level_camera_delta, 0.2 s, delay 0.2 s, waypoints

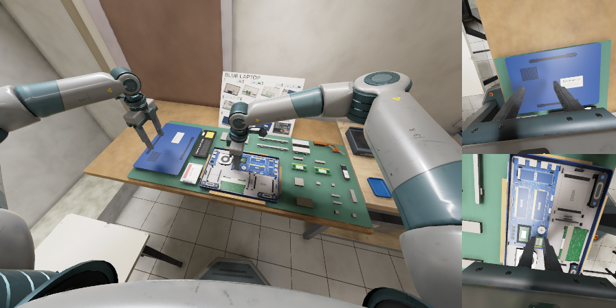R 29 557 418, 0 100 0, -21 0 -98, 21. L -338 482 499, 0 100 0, 22 0 98, 76. Base. Camera 601, 0 76 65, 100 0 0

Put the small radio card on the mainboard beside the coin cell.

R500503500500500501504 L500500500500501500500 B500499500
